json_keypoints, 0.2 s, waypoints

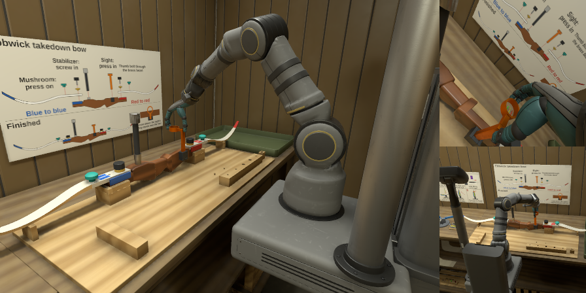R 583 -119 175, 1 -1 -100, 100 2 1, 62, tips 13 0 105, 20 75 105, 5 75 105. Base. Camera -30 577 388, 50 -82 -29, -85 -53 3
{"arm": {"points": [581.2, -117.1, 295.4, 541.5, -119.2, 174.9, 623.9, -117.8, 175.9], "thumb": [13.0, 0.2, 104.6], "index": [20.3, 75.0, 105.2], "middle": [5.1, 75.5, 105.3]}, "base": [0.0, 0.0, 0.000]}

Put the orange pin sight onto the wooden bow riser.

{"arm": {"points": [582.6, -116.9, 306.1, 539.0, -119.2, 185.6, 629.0, -117.5, 186.6], "thumb": [13.0, -3.8, 104.6], "index": [20.3, 81.0, 105.2], "middle": [5.2, 81.5, 105.3]}}
